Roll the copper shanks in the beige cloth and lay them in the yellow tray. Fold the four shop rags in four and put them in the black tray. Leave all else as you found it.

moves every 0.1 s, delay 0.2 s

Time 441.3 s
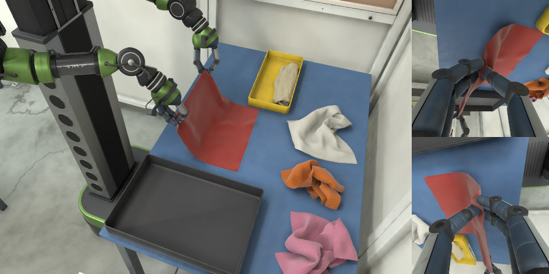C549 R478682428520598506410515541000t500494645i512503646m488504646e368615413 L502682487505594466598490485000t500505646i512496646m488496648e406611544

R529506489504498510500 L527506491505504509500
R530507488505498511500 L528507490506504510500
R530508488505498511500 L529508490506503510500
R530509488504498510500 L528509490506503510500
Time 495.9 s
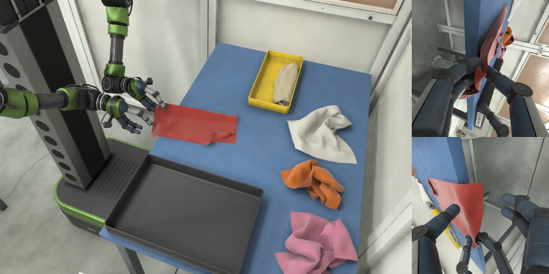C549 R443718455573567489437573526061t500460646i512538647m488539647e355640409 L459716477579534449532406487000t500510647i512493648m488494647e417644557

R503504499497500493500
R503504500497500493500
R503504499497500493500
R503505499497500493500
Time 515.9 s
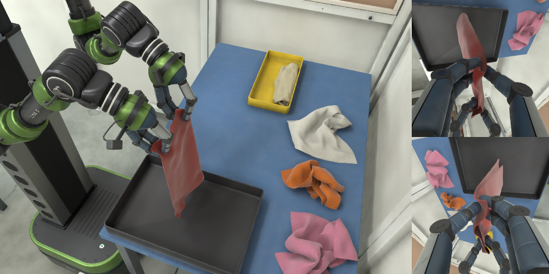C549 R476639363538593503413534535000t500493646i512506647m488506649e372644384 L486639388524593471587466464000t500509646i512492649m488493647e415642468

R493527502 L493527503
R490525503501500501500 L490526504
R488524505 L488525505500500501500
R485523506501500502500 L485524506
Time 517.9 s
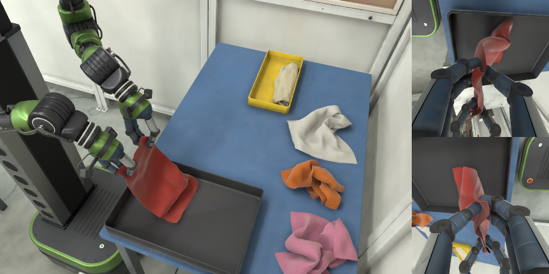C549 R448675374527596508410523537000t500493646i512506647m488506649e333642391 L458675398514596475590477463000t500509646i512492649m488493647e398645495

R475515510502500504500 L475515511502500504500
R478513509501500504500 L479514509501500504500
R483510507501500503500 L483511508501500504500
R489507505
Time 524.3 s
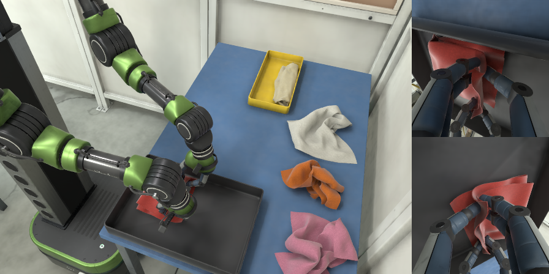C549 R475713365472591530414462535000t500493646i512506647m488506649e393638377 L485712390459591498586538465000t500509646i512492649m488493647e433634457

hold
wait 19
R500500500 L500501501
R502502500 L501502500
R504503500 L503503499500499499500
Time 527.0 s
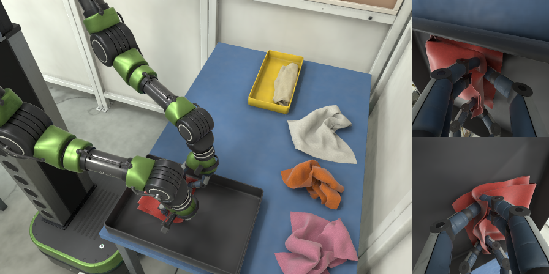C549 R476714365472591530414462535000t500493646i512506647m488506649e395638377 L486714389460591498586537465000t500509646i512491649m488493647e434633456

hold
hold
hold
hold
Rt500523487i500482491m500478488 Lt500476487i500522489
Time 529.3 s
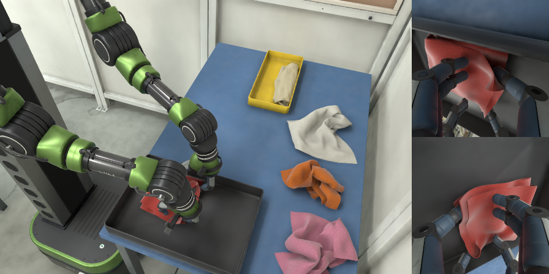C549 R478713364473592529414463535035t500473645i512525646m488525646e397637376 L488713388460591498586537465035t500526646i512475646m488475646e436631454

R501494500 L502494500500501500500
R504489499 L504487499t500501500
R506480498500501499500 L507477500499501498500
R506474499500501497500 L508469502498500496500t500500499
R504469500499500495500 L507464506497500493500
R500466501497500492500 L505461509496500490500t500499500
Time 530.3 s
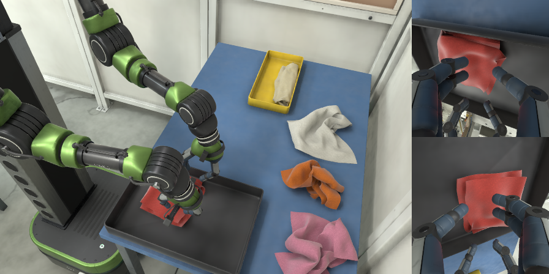C549 R481700363480594527412471537035t500473645i512525646m488525646e392639377 L492698390469595494589527463035t500527645i512475646m488475646e431635460

R496467505496500489500 L508469522496500489500
R494469507496500489500 L509472526496500490500
R493470509495500489500 L511475529496500490500
R492472510495500489500 L511476531496500490500
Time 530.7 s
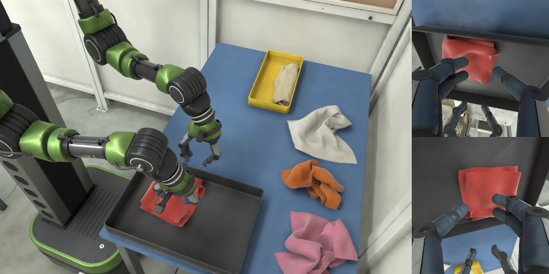C549 R480689364492597523409484538035t500473645i512525646m488525646e385641380 L494687395482598489592513462034t500526646i512475646m488475646e425639466

R492473511495500488500 L512477532496500490500
R492474511496500489500 L512478532497500491500
R492477509496500490500 L510481527497500492500
R494482507497500492500 L508485521498500494500
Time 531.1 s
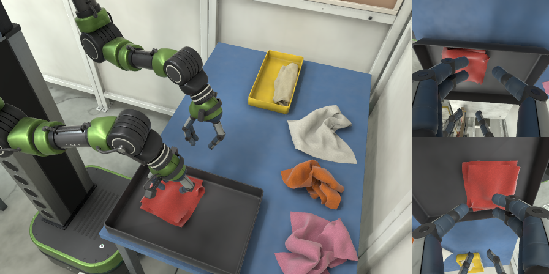C549 R478680367504598517408498538035t500473645i512525646m488525646e377644382 L498679404493598484593500462034t500526646i512475646m488475646e420642473

R496489505 L505490513
L502495507
L500498502500500499500
hold
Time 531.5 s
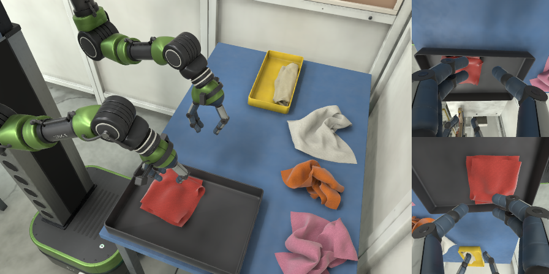C549 R477674370514598513408508538035t500473645i512525646m488525646e371645384 L502674412500598481592492462034t500526646i512475646m488475646e417643477

hold
hold
L499499501
B500501500
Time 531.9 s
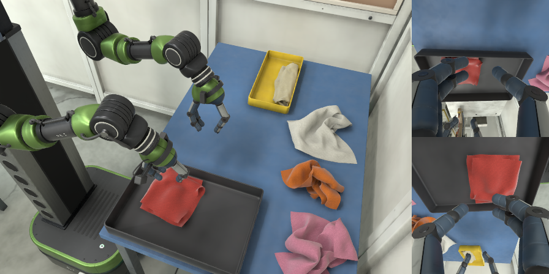C549 R477673370515598513408508538035t500473645i512525646m488525646e371645384 L502673412501598481592492462034t500526646i512475646m488475646e417643477

B500509500
B501523500
R500499503 B501538500
B501548500
B501551500
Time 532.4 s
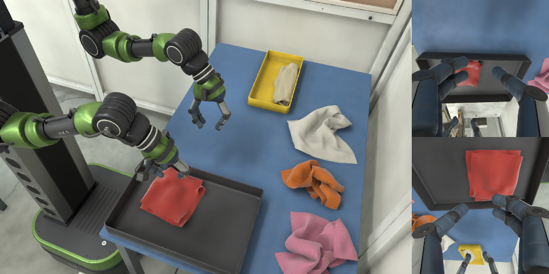C549 R478673374515598514408508538035t500473645i512525646m488525646e372645388 L504673416502598482592492462034t500526646i512475646m488475646e418643481

B502547500
B501536500
B500519500
B504507500
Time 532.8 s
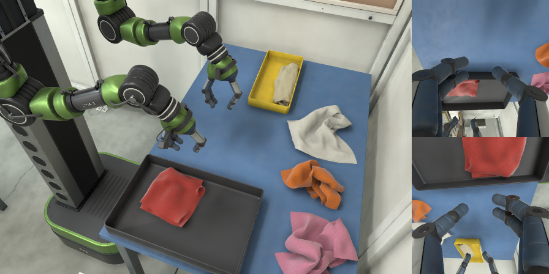C549 R488673396514598513408508538035t500473645i512525646m488525646e381645407 L513674439501598480592492462034t500526646i512475646m488475646e427643500

B514507500
B527516500
B539525500
B546530500
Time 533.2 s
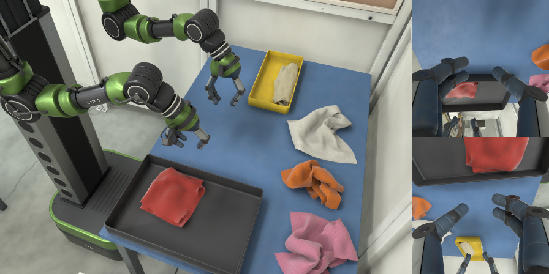C549 R491673396515598514408509538035t500473645i512525646m488525646e385645412 L516672439502598482592491462034t500526646i512475646m488475646e431643505

B547532501
B543529501
B534523500
B522514499
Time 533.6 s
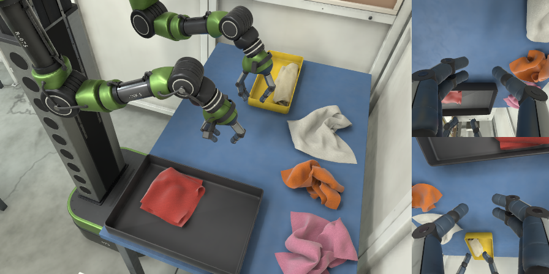C549 R517674403514598513408508538035t500473645i512525646m488525646e407645416 L542674446501598481592492463034t500526646i512475646m488475646e452643509

hold
hold
hold
hold
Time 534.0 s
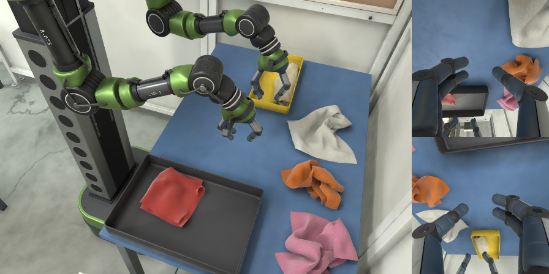C549 R524673404514598513408508538035t500473645i512525646m488525646e418645418 L550674446501598481592492462034t500526646i512475646m488475646e464643512

hold
hold
hold
hold
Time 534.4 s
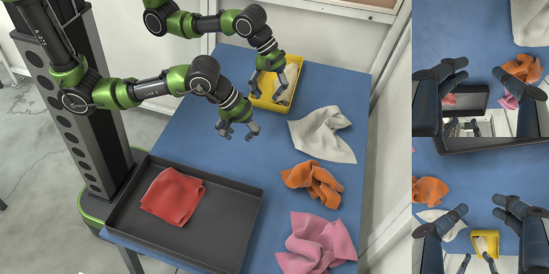C549 R524673403515598513408508538035t500473645i512525646m488525646e418645418 L549673446501598481592492462034t500526646i512475646m488475646e464643511

hold
hold
hold
hold
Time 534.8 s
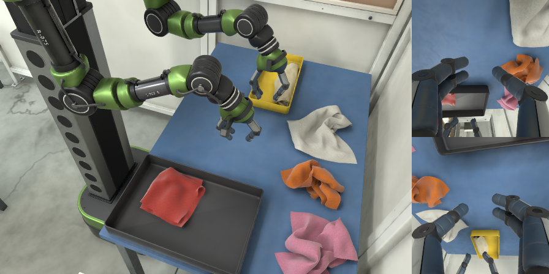C549 R524673404515598513408508538035t500473645i512525646m488525646e418645418 L549673446501598481592492462034t500526646i512475646m488475646e464643511

Rt500499500i500502500m500502500
R502500499501503501500t500490500i500510500m500510500
R504500498503507502500t500482500i500518500m500518500
R508500497505512503500t500476500i500524500m500524500
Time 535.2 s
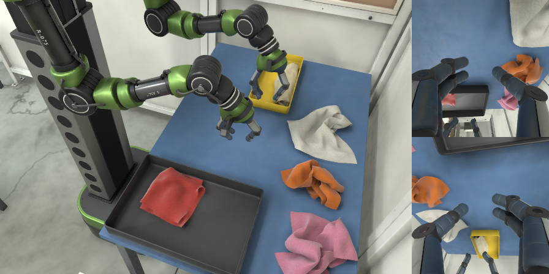C549 R524673403514598513408508538036t500473645i512526646m488526646e418645418 L550674446501598481592492462034t500526646i512475646m488475646e464643511

R511501496506515504500t500474500i500527500m500527500
R515500495507517504500t500480500i500521500m500521500
R515501495508518505500
R516500494508519505500
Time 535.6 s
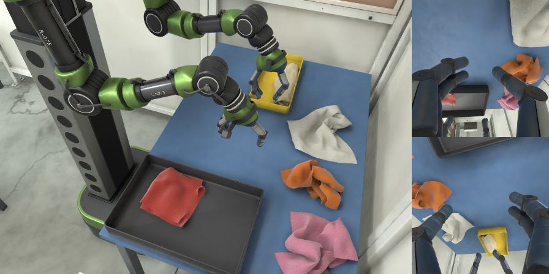C549 R527674402513598517413503550092t500445646i512554647m488554647e422644417 L549673446501598481592492462034t500526646i512475646m488475646e464643511

R515501494508520505500
R515501494508520505500
R515501494508519505500
R515501495508519505500
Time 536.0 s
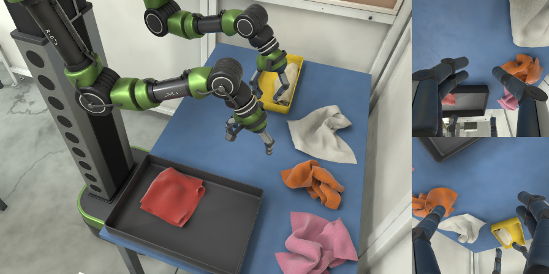C549 R532674401512596524426493567108t500437646i512562647m488562647e430642416 L549673446501598481592492462034t500526646i512475646m488475646e464643511

R515501495507519505500
R515501494507519505500
R515500494507519505500
R514501494508519505500
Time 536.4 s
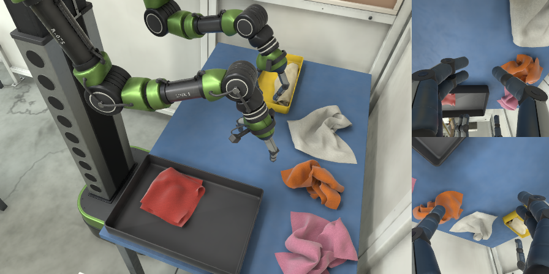C549 R537675399512595530443482580108t500437646i512562647m488562647e437640414 L549673446501598481592492462034t500526646i512475646m488475646e464643511

R514501494508519505500
R514501494508519505500
R515501494508519505500
R515501495508519505500
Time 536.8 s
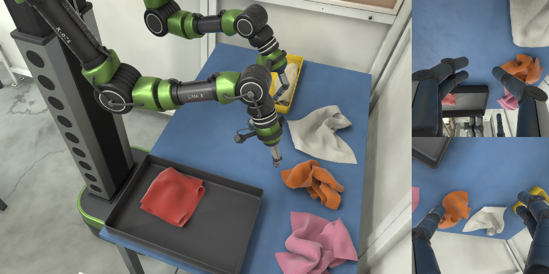C549 R542675397514592535463472588108t500437646i512562647m488562647e445637412 L549673446501598481592492462034t500526646i512475646m488475646e464643511

R515500495508519505500
R515500495508519505500
R514501494507519505500
R514501494507519505500
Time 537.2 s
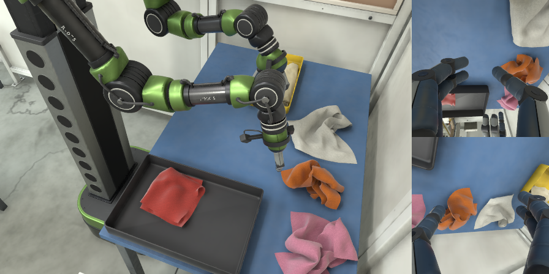C549 R548676395517590541484462591108t500437646i512562647m488562647e452633409 L549673446501598481592492462034t500526646i512475646m488475646e464643511

R514501494507519505500
R514501494508519505500
R514501495508519505500
R515501495508519504500
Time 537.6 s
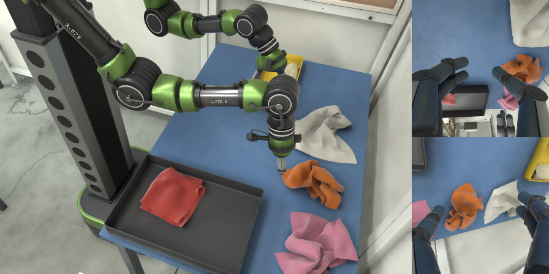C549 R553676393521587544506454588108t500437646i512562647m488562647e458629407 L549673446501598481592492462034t500526646i512475646m488475646e464643511

R514501495508519505500
R514501494508519505500
R514501494508519505500
R514503494508519502500
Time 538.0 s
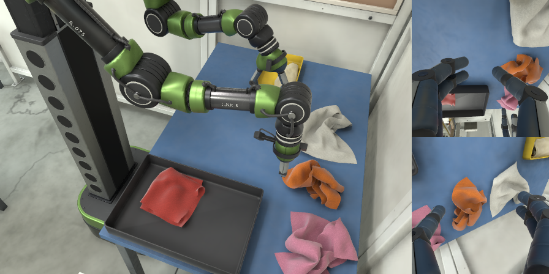C549 R559677391527584548530446579108t500437646i512562647m488562647e466622403 L549673446501598481592492462034t500526646i512475646m488475646e464643511

R514505495509519500500
R514508495509518496500
R514509495510517494500
R514511495510517492500
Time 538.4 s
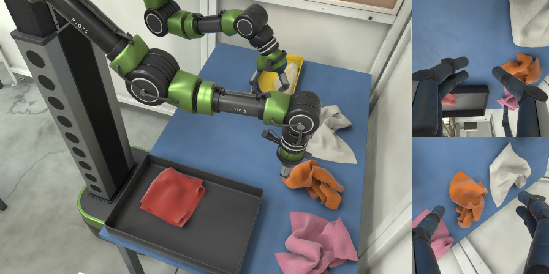C549 R563679390534580549545440567108t500437646i512562647m488562647e469619401 L549673446501598481592492462034t500526646i512475646m488475646e464643511

R513511495510517492500
R511510496508514492500
R509508496506511494500
R505505498504507496500
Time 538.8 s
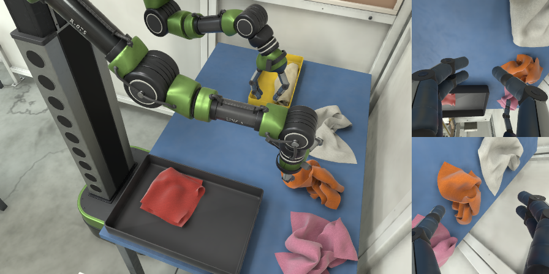C549 R568682388550571549551430550108t500437646i512562647m488562647e469618398 L549673446501598481592492462034t500526646i512475646m488475646e464643511

hold
hold
hold
hold
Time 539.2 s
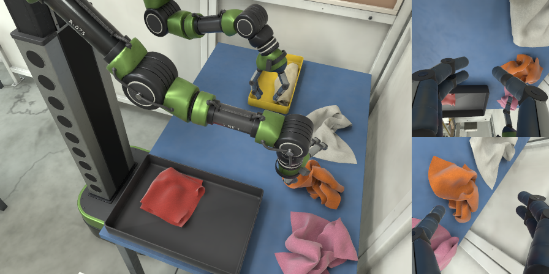C549 R571684387557567548551426543108t500437646i512562647m488562647e468619397 L549673446501598481592492462034t500526646i512475646m488475646e464643511

R499501501 L499501501
R499507500e502506500 L499508501e501508499
R499516500e502516500 L499517501e501517499
R499526500e502524499 L499527500e501525499
R499532501e503526499 L499532500e501528500
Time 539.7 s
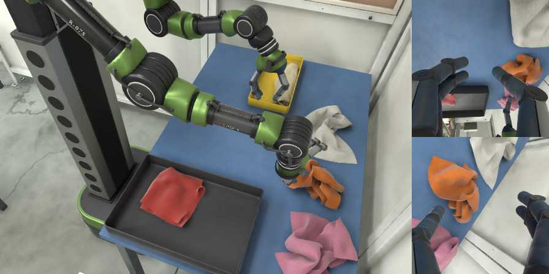C549 R571685387557567548551425543108t500437646i512562647m488562647e468619397 L549675446501598481592492462034t500526646i512475646m488475646e464644511

R499533501e503526499 L499533500e500528500
R499530501e502526500 L499530501e501528500
R499526501e502527500 L499527501e501528499
R499521500e500528500 L499521501e503528498
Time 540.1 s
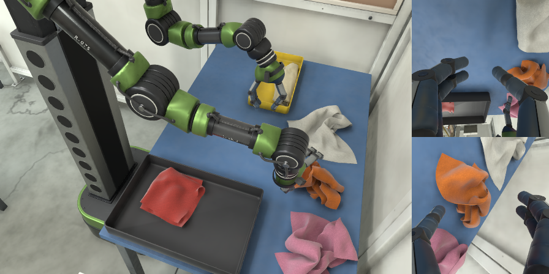C549 R571696387557567548551425543108t500437646i512562647m488562647e468627397 L549685446501598481592492462034t500526646i512475646m488475646e464652511

R499513500e501519500 L499513500
L499506500
hold
hold
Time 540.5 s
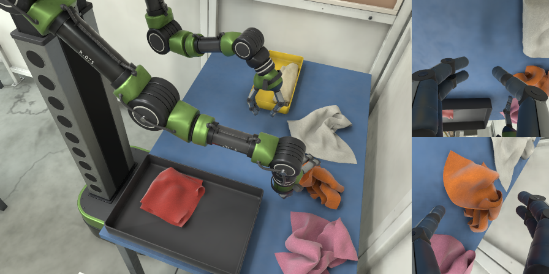C549 R571702387557567548551425543108t500437646i512562647m488562647e468637397 L549692446501598481592492462034t500526646i512475646m488475646e464661511

R500501502
R502503503
R506506505499500500500
R508508507
